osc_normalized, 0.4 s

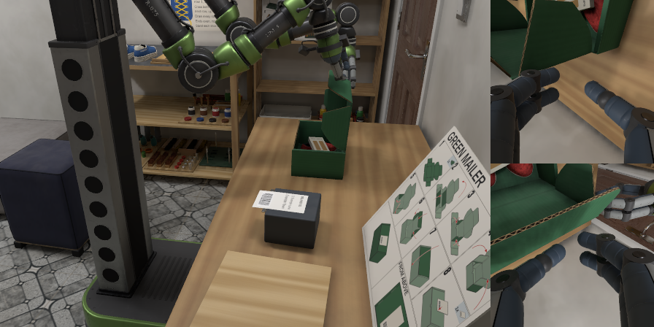R 632 -8 1079, 34 60 -73, -7 78 62, 13, tips 0 -16 145, 12 14 147, -12 15 147. L 662 155 987, 9 -69 -72, 0 72 -69, 26, tips 0 22 145, 12 -21 147, -12 -21 146. Base. Camera 581 -1217 1378, -17 88 -44, 98 18 -1

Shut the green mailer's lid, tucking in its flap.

[0.000, 0.000, 0.000, 0.000, 0.000, 0.000, 0.79, 0.000, 0.000, 0.000, 0.000, 0.000, 0.000, 0.000, 0.000, 0.000, 0.164, -0.406, 0.016, -0.002, -0.039, -0.088, 0.59, 0.000, 0.000, 0.000, 0.000, 0.000, 0.000, 0.000, 0.000, 0.000, 0.000, 0.000, 0.000]
